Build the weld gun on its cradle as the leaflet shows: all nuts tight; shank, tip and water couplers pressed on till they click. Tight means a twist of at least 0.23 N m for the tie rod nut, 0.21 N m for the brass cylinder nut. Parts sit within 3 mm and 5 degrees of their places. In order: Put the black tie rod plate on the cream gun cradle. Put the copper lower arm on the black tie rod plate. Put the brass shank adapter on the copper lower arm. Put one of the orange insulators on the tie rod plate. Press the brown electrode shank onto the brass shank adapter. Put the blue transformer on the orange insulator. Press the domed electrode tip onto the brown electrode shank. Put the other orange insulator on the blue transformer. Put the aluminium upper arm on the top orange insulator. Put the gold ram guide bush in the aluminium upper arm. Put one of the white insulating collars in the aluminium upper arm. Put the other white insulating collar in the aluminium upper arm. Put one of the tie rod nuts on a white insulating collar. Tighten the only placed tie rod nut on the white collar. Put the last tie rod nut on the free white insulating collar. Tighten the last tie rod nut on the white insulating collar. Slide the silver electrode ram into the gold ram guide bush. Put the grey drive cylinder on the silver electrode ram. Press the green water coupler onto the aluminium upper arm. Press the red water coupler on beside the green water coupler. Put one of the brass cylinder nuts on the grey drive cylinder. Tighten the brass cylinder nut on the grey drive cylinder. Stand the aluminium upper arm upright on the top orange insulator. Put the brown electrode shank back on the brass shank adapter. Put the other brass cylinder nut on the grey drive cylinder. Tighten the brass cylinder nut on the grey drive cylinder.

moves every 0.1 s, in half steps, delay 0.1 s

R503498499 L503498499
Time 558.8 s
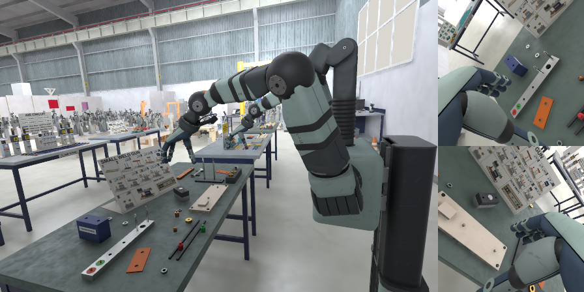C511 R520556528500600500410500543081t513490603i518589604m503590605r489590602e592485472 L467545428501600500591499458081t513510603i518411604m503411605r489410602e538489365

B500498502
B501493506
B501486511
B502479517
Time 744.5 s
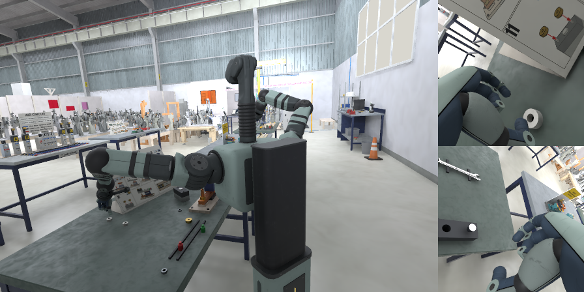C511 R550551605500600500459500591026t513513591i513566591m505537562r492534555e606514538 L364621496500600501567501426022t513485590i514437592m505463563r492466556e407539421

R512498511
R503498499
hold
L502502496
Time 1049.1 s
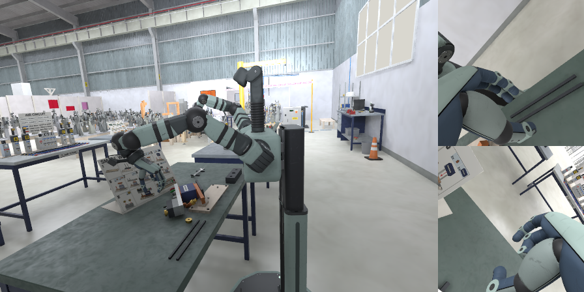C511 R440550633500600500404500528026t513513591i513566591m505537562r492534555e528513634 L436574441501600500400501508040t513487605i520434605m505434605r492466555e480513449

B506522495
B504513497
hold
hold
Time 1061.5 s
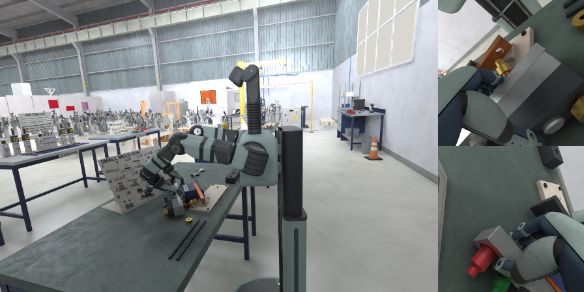C511 R431621568486599494595515526015t513526604i517553605m504554605r490553602e471538562 L439620512509600500404509472072t513501605i518416605m503418606r490418602e462537473

R506486501498500508500e503486515 L506480501498500508500
R506480501 Li499521503
R506482501497502505500 L504488500t501459497i499519502
R504486500 L504490500m500515499
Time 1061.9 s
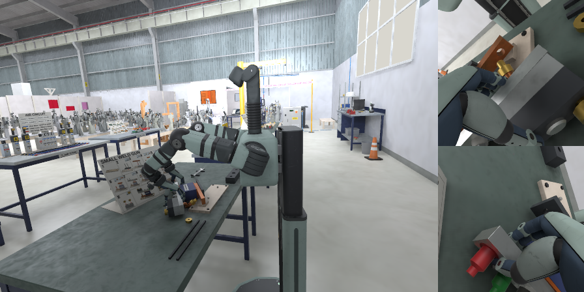C511 R431619569483598493595519526015t513526604i517553605m504554605r490553602e472534566 L440618512505600499404505472071t512502605i518417606m503419606r490419603e463533473

L504492500499500502500
Li499518502
hold
hold
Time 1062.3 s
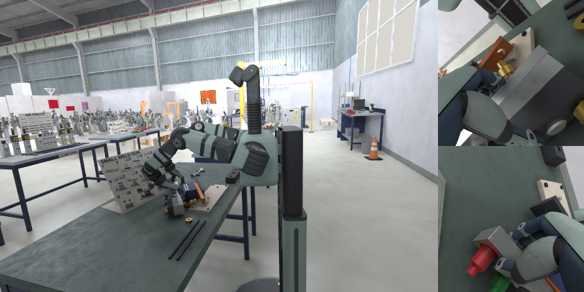C511 R431619569482598492595520525015t513526604i517553605m504554605r490553602e472534567 L440618512505600498404504473071t512502605i518418606m503419606r490419603e464532474

hold
hold
Lt502459497
Li499517502
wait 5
Lr500509501
Lm501516499
hold
Lt502459497r500508500
hold
hold
hold
Lr500509501
Lt502459497
Rt504537479i500477490r500493497
Lr500508500
hold
Lt502459497i498516502
Lr500509501
hold
hold
Lr500508500
hold
hold
Lr500509501
hold
Lt503459497
Lm500516499r500508500
Rt504536479i502476489
hold
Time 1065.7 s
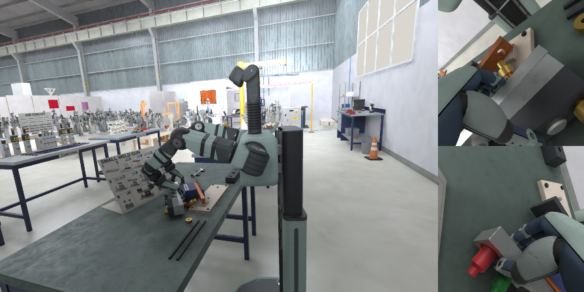C511 R431619569482598492595520525015t512526604i514553605m504554605r489553602e472534567 L440618512505600498404504473071t513502605i518418606m503420606r490419603e464532474

Rt504536480i501477490 Lt502459497r500509501
Ri498479491
Li499516502
Lr500508500
Ri500477490
hold
Lr500509501
hold
hold
hold
Lt502460497i499515502r500508500
hold
hold
Lr500509501
hold
hold
hold
Lr500508501
hold
hold
hold
Lt501460497
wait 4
Le500496496
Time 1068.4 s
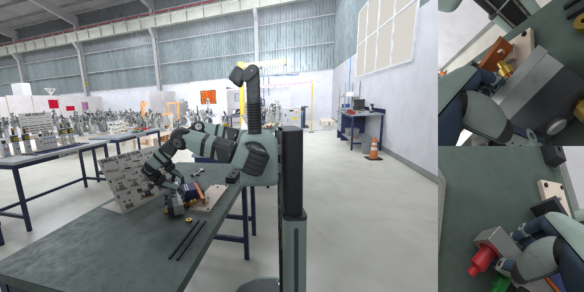C511 R431619569482598492595520525015t513526604i516553605m504554605r489553602e472534567 L440618512505600498404504473071t513502605i518417606m503419606r489419603e464533474

hold
hold
R504488500500500504500 L504490500
R507484499499500506500 L506488501499498506500i499515502
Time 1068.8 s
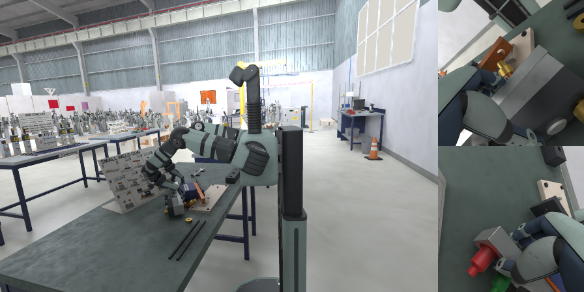C511 R431619569482598492595520525015t513526604i516553605m504554605r489553602e472534567 L440618512505600499404504473071t513502605i518417606m503419606r489419603e464532473

R508480502497502510500 L508482502498498508500
R508478502496502512500t502536480 L511478501497498510500r501508501
R511476501497500514500 L511476501497498514500
R512474502495500518500e517470545 L512472502496498516500i499514502e516464499
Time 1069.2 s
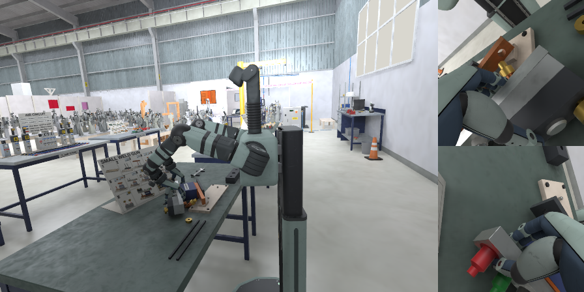C511 R431617569478597491594524525015t512526604i516553605m504554605r489553602e473531572 L440616512501600497404500473071t513502605i518418606m503419606r490419603e465528473

R512472502493502519500e522470549 L516468504495500518500e516464499
R512470502493502519500e523474548 L516466504495500518500e521460507
R515472501494500520500e522478545 L518468505495498518500r500507500e524462510
R515472501494500520500e522482545 L518470505495498518500e525464508
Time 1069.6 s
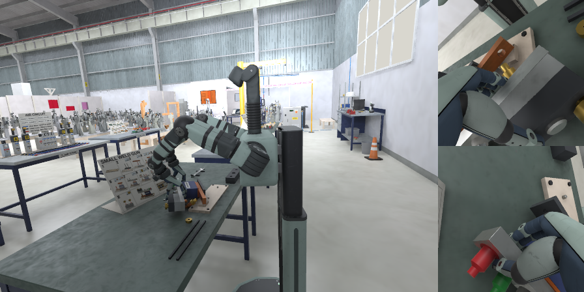C511 R432614569467594489591535524015t512526604i516553605m504554605r489553602e478525582 L441612513490599495404489473071t513502605i518417606m503419606r490419604e469520474

R515472501494500520500e523486543 L519470503495498518500e525466508
R515472501494500520500e524486541 L521470504495498518500r500508501e525466508
R516472504493500519500e525488540 L521472504495500518500r500509501
R517472502494500517500e525490538 L522472505495500518500
